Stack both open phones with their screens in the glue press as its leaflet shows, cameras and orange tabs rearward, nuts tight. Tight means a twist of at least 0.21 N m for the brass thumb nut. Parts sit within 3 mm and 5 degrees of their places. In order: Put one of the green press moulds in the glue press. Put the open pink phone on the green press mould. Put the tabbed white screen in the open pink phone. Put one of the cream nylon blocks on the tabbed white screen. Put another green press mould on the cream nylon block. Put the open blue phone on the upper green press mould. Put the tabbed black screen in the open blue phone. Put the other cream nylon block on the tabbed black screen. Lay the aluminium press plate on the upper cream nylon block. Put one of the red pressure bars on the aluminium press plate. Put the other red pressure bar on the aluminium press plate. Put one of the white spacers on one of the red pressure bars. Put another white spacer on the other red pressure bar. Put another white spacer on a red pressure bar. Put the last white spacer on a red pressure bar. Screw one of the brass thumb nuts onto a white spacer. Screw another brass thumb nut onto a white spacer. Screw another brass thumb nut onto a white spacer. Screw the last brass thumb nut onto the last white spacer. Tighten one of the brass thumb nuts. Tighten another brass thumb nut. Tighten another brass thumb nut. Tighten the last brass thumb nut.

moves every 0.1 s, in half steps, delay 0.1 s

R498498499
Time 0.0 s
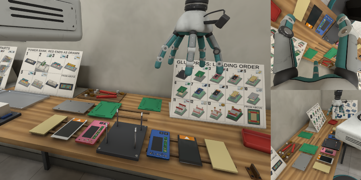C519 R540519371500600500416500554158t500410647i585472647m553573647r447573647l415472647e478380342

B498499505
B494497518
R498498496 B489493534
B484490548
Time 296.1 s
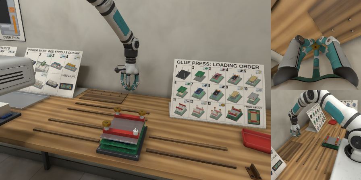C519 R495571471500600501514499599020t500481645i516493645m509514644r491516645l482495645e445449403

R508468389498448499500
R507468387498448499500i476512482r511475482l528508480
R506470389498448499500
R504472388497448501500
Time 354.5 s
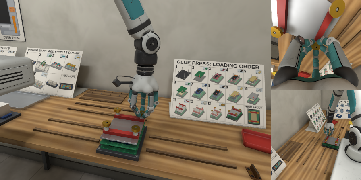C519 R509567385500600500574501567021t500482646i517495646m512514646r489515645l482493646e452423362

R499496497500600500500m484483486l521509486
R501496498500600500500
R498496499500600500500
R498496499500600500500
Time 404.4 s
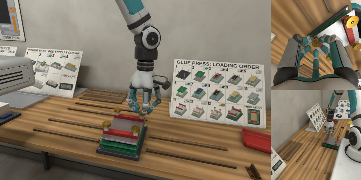C519 R509564385500600500401500514034t500475646i524492647m515520646r485521647l476493646e450421362

R498514499501466498500t500501500i499501500r501498500l500500501
R498508499501484498500t500504500i495502500m498497501r503495500l503501501
Rt500505500l504501500
Rt500505500i495502500m497496500r503495500l505501500
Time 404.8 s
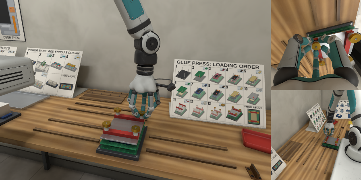C519 R509567385500600500402500483032t500476646i523493647m515520646r486519647l477493647e452423362

Rt500504501i496501500m497496500l505501500
Rt500503498i493502496m495494496r505494496l506502497
Rt500509494i483505490m490486491r511486490l515505491
Rt500516489i475508482m485480483r516479482l523508483
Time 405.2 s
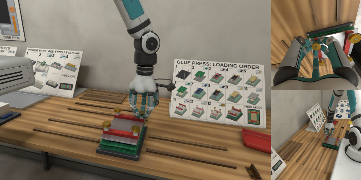C519 R509567385500600500402500483024t500481647i519493647m512516647r488516648l481494647e452423362

Rt500516490i475509482m485480483r516479482l524508483
Rt500511494i481508488m488485489r513484488l518505489
Rt500510494i483509489l517504490
hold
Rl517504490
R500496500500504500500
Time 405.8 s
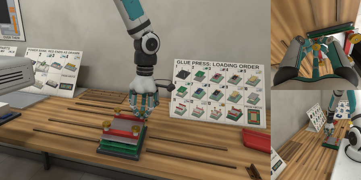C519 R509567385500600500402500483021t500482645i518493646m511515646r489514646l483495645e452423362

R500496500500540500500
R498496499500580500500t500511494i481510488m488484488l518504489
R498496499500600500500t500513492i478511485m486482485r515481485l521504486
R498496499500604500500t500513493i479511486m486483487r514482486l520504488
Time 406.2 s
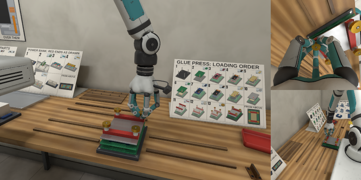C519 R509567385500600500403500523021t500482645i518493646m512515646r489515646l483495645e452423362

R498496499500604500500t500510494i482510488m488486489r512485488l517503490
R498496499500604500500
R498496499500602500500i482511488
R498496499500602500500
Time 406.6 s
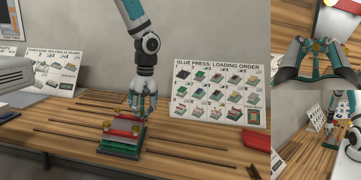C519 R509567385500600500449500586021t500482645i518493646m512515646r489514646l483495645e452423362

R500496500500604500500
R500496500500604500500
R500496500500604500500t500512494i481512487m486485488r512484488l519502489
R500496500501600498500t500514492i478513485m485483486r514482486l521503487
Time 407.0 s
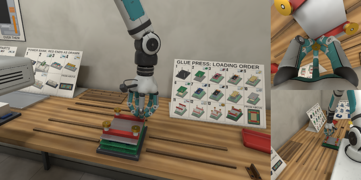C519 R509567385499600500525500597021t500482645i518493646m512514645r489514646l483495645e452423362

R499496502501578498500t500516491i475513483m483481484r515480484l524504485
R499496502500552500500t500517490i474514481m482480483r516479483l525504484
R500496500500538500500
R500496500500536500500l525504483
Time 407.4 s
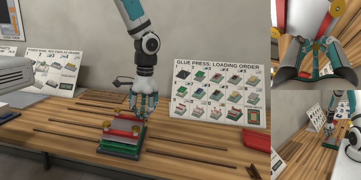C519 R509568385500600500570500571020t500482645i518493646m511514645r489514645l483494645e452423362

R500496500500536500500
R500496500500536500500
R500496500501536498500
R500496500501534498500
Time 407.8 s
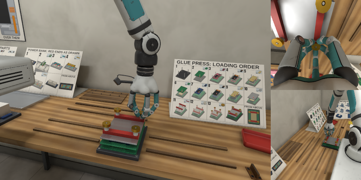C519 R509568385499600500587500549020t500482645i518493646m511514645r489514645l483494645e452423362

R500496500500522500500
hold
hold
hold
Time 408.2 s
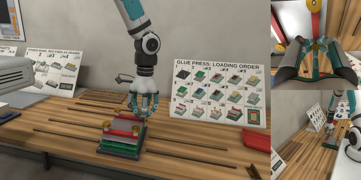C519 R509568385499600500593501537020t500482645i518493646m511514645r489514645l483494645e452423362

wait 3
R500496500499514497500
R500496500499528497500
R500496500500532500500
R500496500500532500500r517480483l526503483
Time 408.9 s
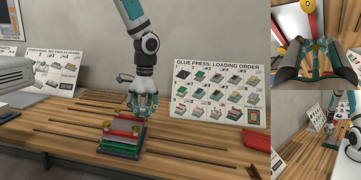C519 R509568385500600500597500524020t500482645i518493646m511514645r489514646l483494645e452423362

R500496500500532500500
R500496500500532500500
R500496500501532498500
R500496500501532498500
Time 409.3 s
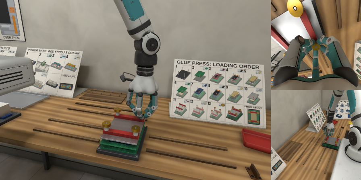C519 R509568385500600500600500499020t500482645i518493646m511514645r489514645l483494645e452423362

R500496500500532500500
R500496500500530500500
R500496500500518500500
hold
